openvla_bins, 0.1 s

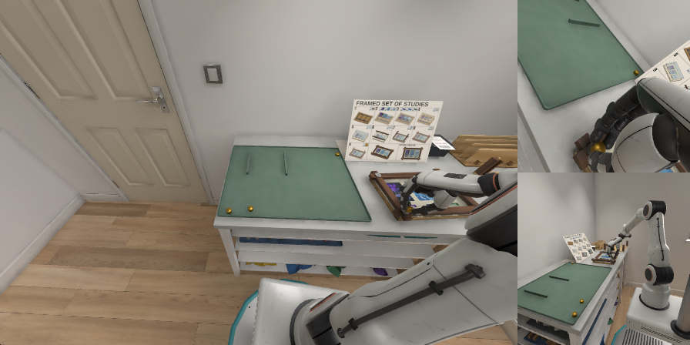R 550 124 621, -1 72 70, -47 -62 63, 11, tips 21 48 176, 34 79 178, 9 82 178, -14 61 79, -31 60 72. Base. Camera 609, 0 -71 -71

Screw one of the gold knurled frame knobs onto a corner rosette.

128 129 129 128 128 128 1 128 128 128 128 128 128 128 128 128 128 128 128 128 128 128 128 128 128
